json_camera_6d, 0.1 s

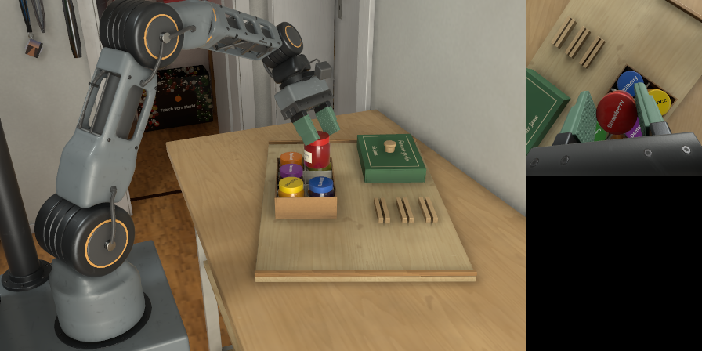R 112 -84 1115, 42 91 -3, -75 33 -57, 47. Camera 613, -4 -89 -46
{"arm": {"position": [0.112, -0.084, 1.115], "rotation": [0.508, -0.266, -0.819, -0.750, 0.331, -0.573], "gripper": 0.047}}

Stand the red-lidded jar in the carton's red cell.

{"arm": {"position": [0.119, -0.087, 1.134], "rotation": [0.515, -0.268, -0.814, -0.741, 0.337, -0.580], "gripper": 0.037}}
